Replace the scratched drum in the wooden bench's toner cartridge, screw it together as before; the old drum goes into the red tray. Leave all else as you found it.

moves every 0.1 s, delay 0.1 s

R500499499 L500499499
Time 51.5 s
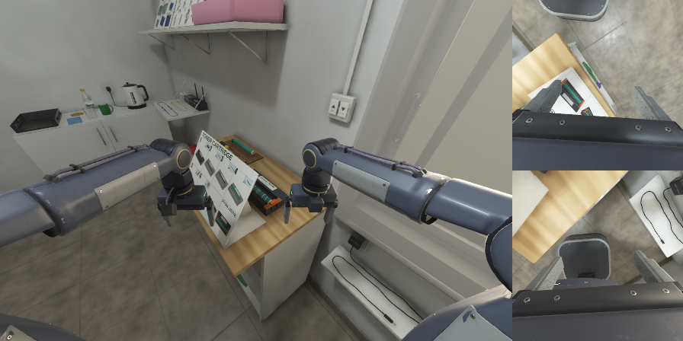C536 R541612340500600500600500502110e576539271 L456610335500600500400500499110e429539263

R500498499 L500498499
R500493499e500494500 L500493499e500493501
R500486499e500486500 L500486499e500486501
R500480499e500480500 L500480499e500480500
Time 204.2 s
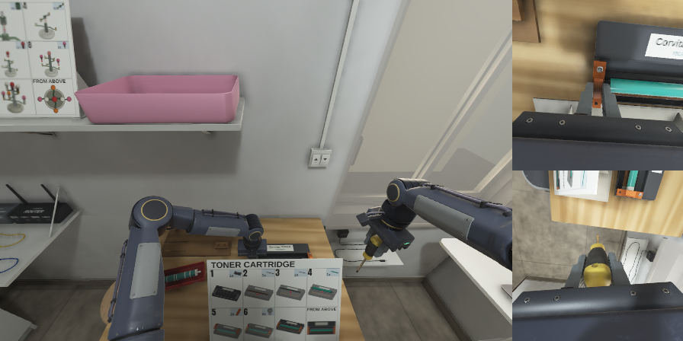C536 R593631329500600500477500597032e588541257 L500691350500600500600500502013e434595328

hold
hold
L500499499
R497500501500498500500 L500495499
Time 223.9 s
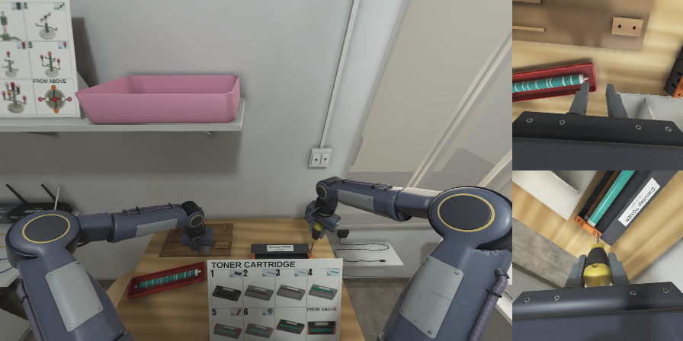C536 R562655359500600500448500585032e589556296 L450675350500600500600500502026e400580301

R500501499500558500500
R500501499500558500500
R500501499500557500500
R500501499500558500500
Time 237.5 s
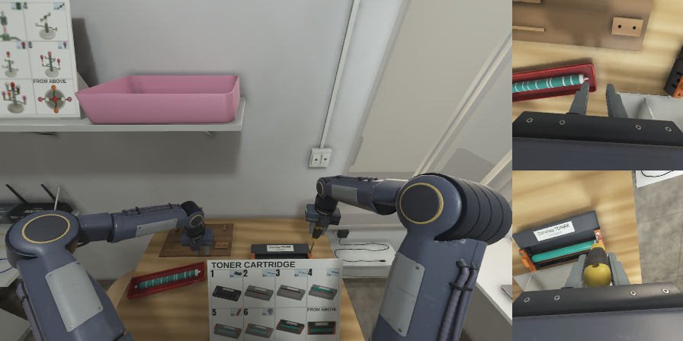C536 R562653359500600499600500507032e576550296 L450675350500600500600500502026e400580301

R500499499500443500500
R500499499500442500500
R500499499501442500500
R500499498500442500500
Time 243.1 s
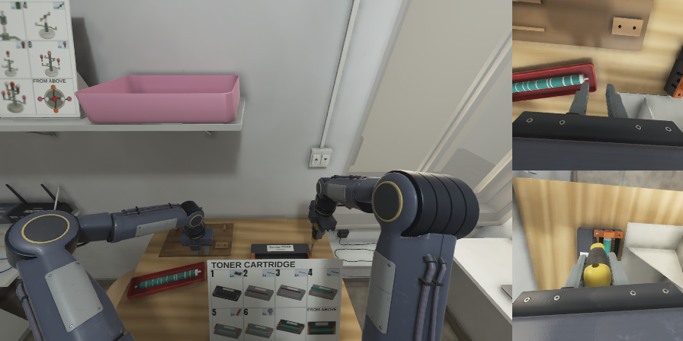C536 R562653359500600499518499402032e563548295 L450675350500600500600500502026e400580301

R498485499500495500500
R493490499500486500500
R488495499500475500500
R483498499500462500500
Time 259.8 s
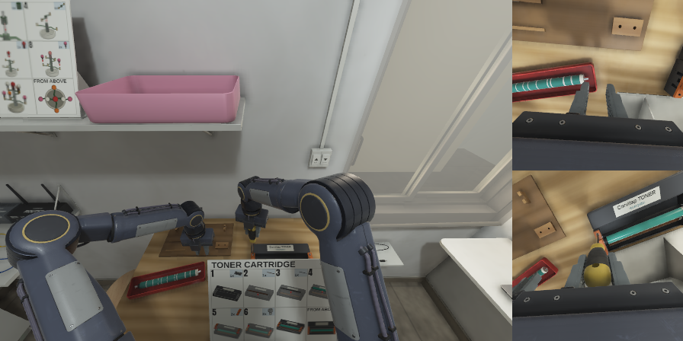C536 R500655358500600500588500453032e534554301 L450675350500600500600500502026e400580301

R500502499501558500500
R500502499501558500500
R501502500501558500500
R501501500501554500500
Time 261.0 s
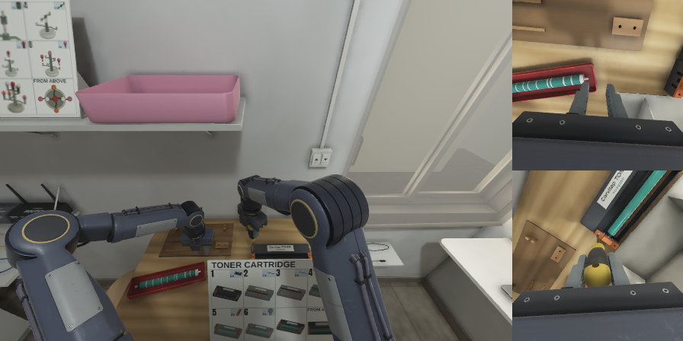C536 R500653358500600500582500443032e534553300 L450675350500600500600500502026e400580301

R501499498500444500500
R501499498500444500500
R501499498500442500500
R501499499500442500500
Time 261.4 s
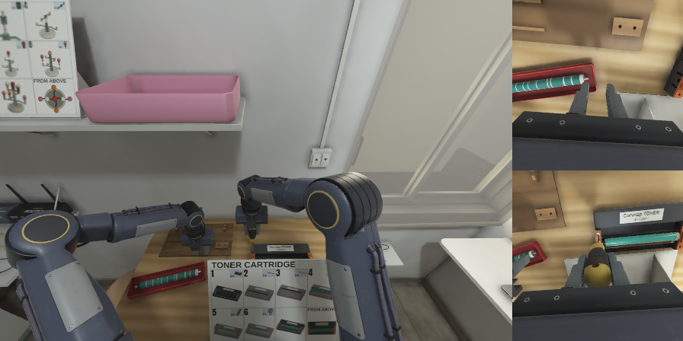C536 R500653358500600500597500524032e541554303 L450675350500600500600500502026e400580301

R501499499499443500500
R501499499500442500500
R501500498500443500500
R501499498500444500500
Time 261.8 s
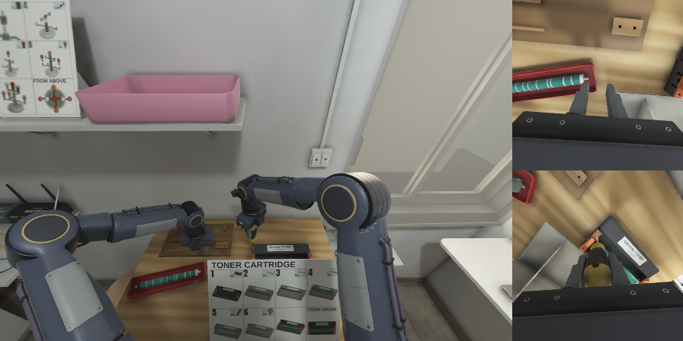C536 R500653357500600500546500589032e547557307 L450675350500600500600500502026e400580301

R501499499500442500500
R501499499500442501500
R501500499500442500500
R501500499500442500500
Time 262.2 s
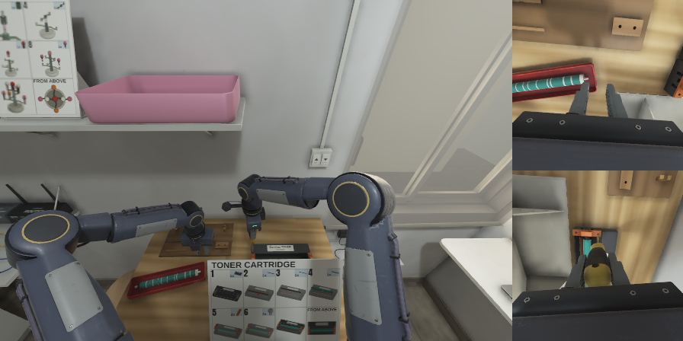C536 R500653358500600500462500593032e553560311 L450675350500600500600500502026e400580301

R501499499500444500500
R501499499500443500500
R501499499500442500500
R501499499500447501500
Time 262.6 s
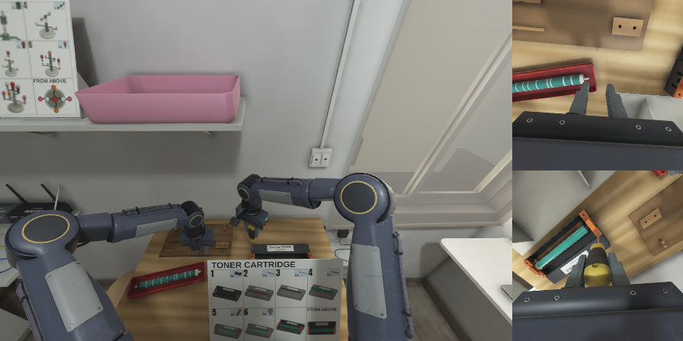C536 R500653358501600500406501533032e558564315 L450675350500600500600500502026e400580301

R501501499500462501500
R501503499500481500500
R501504499500499500500
R500504499500511500500
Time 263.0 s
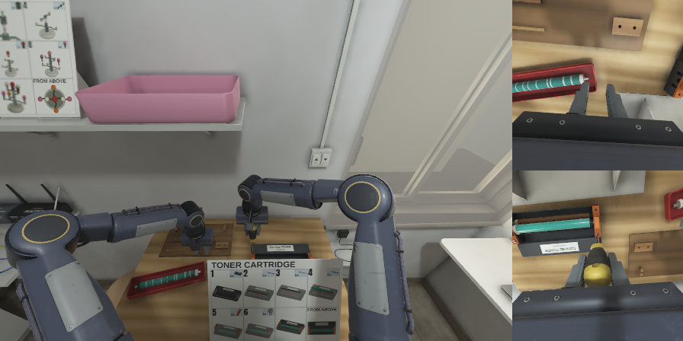C536 R500654358500600500400500500032e560566316 L450675350500600500600500502026e400580301

R501503499500510500500
hold
R501502499
hold
R501502498500504500500
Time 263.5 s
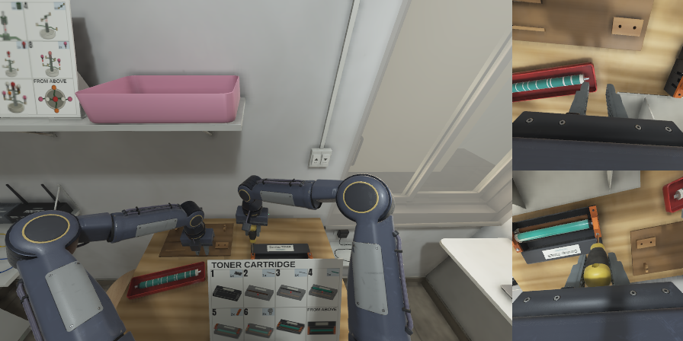C536 R500655358500600499400500508032e559566316 L450675350500600500600500502026e400580301

R501502498501524500500
R500502498500545500500
R500502499500555500500e490495496
R500502499500558500500
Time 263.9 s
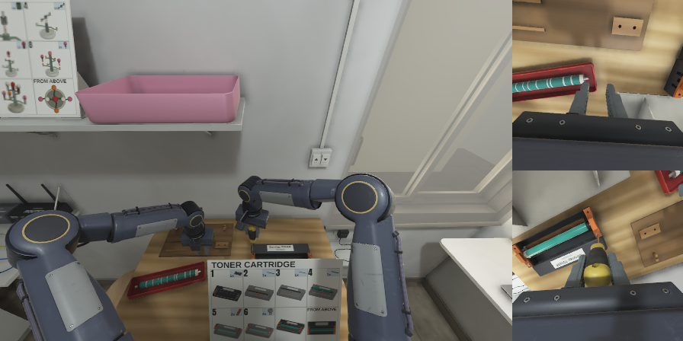C536 R500655358500600500414500550032e556563314 L450675350500600500600500502026e400580301

R500502499500558500500
R500502499500558500500
R500502499500558500500
R500502499501559501500
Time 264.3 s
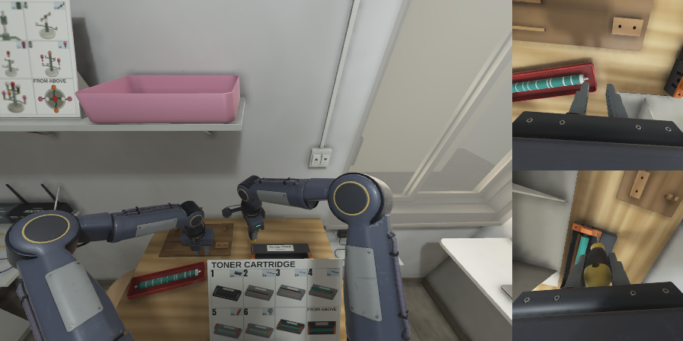C536 R500654358500600499481501598032e551560311 L450675350500600500600500502026e400580301

R500502499501558500500
R500502499500559500500
R501502500500559501500
R501502499501558501500
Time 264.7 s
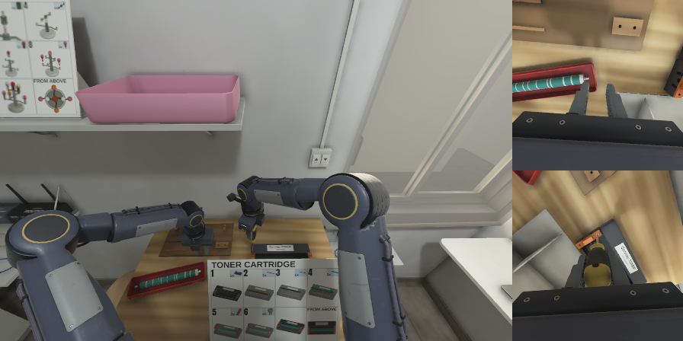C536 R500654358500600500562500579032e545557307 L450675350500600500600500502026e400580301

R500502499501559500500
R500502499501559500500
R501502500501559501500
R501502499501559501500
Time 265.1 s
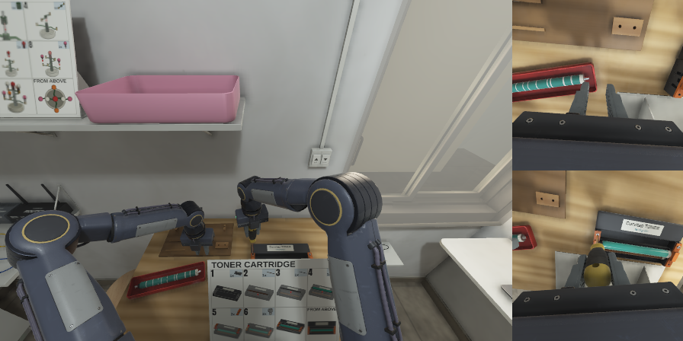C536 R500655358501600500600499505032e538555303 L450675350500600500600500502026e400580301

R501502500501559500500
R500502499501559500500
R501502499501559500500
R501502499501559500500
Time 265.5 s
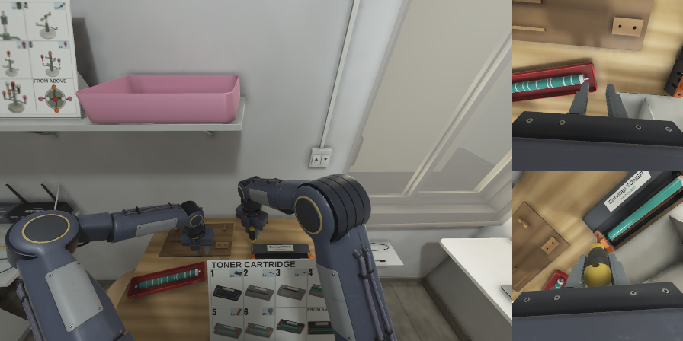C536 R500655358501600500569499427032e531554299 L450675350500600500600500502026e400580301

R501502499501558500500
R501501499501554500500
R501497499501532500500
R501494499501504500500
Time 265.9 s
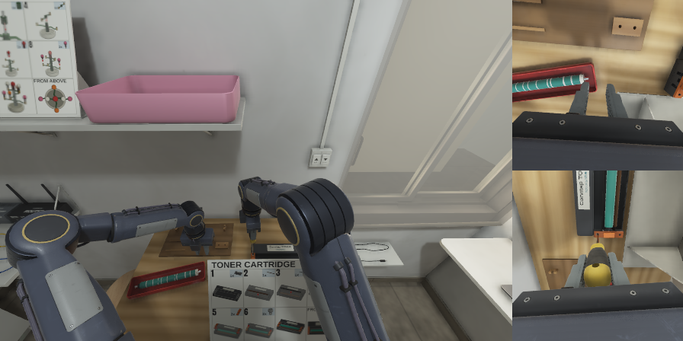C536 R500655358500600500497500400032e524554296 L450675350500600500600500502026e400580301

R501494500501475500500
R501497499500454500500
R501498500499445500500
R501498500499443501500
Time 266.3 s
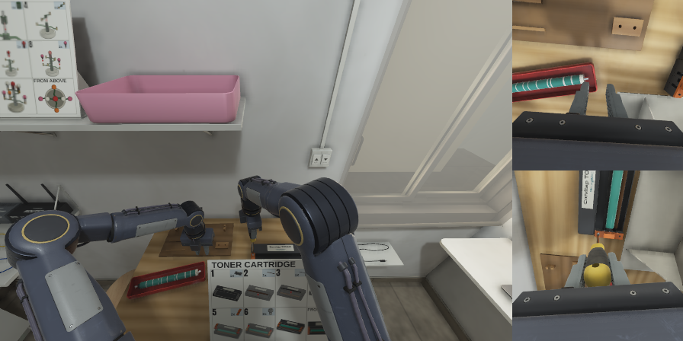C536 R500653358501600500541500409032e530553298 L450675350500600500600500502026e400580301

R501499499500444501500
R500500498500444500500
R500499498500443500500
R501499499500442500500
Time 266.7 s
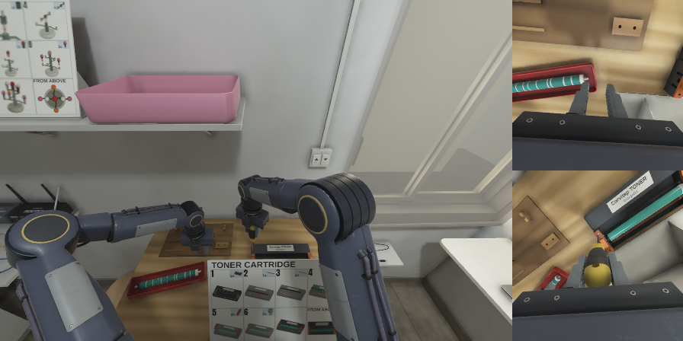C536 R500653358500600500595500470032e537554302 L450675350500600500600500502026e400580301

R501499499500442500500
R501499499500443500500
R501499499500443500500
R501499498500443500500
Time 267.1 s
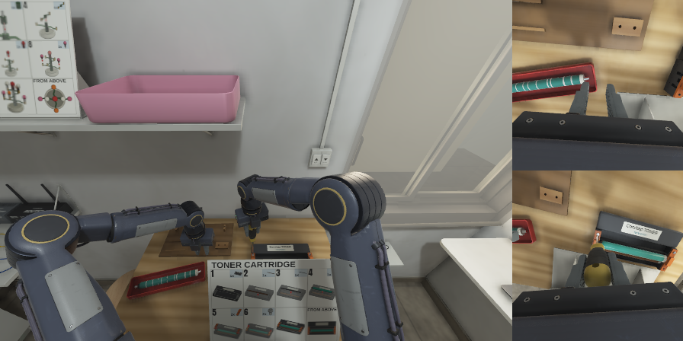C536 R500653358500600500585500552032e544556306 L450675350500600500600500502026e400580301

R501499498500442500500
R501499498500443500500
R501500499500443500500
R501500499500442500500
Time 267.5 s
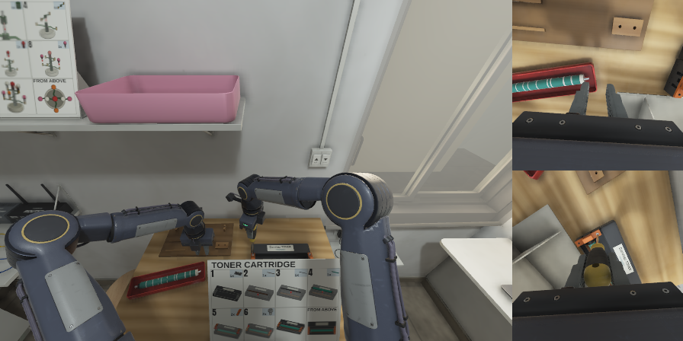C536 R500653358500600500515500599032e550558309 L450675350500600500600500502026e400580301

R501499499500443500500
R501499498500443500500
R501499498500443500500
R501499499500442501500
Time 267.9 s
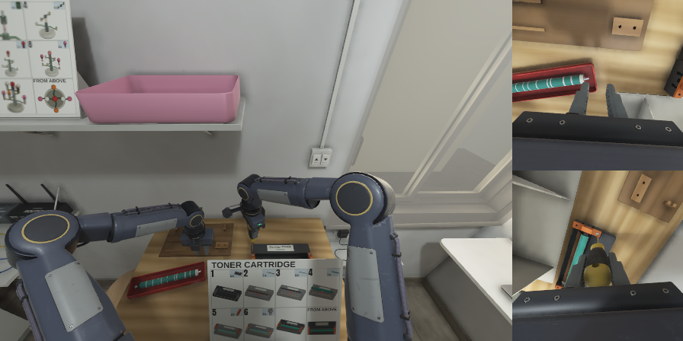C536 R500653357500600500435500576032e556562313 L450675350500600500600500502026e400580301

R501499499500443501500
R501500499500447500500
R501501499500462500500
R501502499500481500500
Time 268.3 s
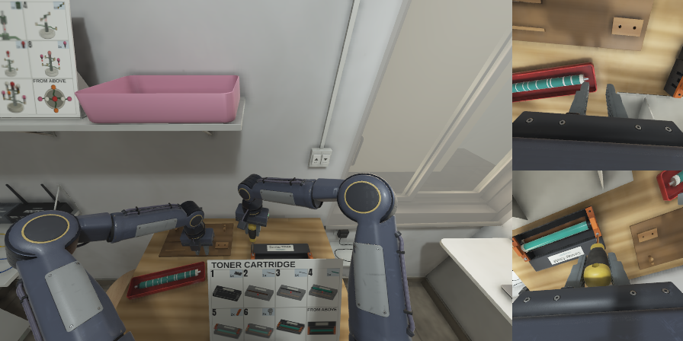C536 R500653357500600500400500506032e560566316 L450675350500600500600500502026e400580301

R501504499500500500500
R500505499500515500500
R500504499500533500500
R500502499500549500500
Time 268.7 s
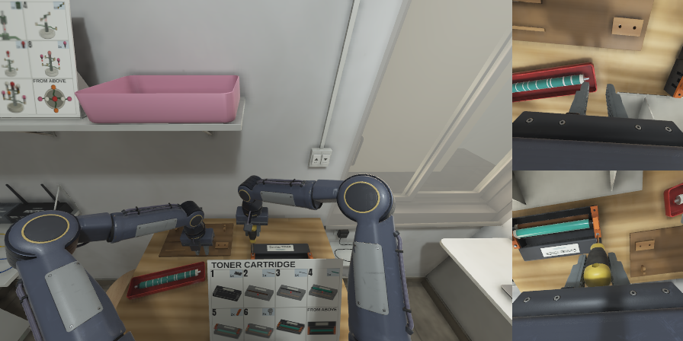C536 R500655358500600499401500513032e559565316 L450675350500600500600500502026e400580301

R500502499500557500500
R500502499500558500500
R500502499500557500500
R500502499500558500500
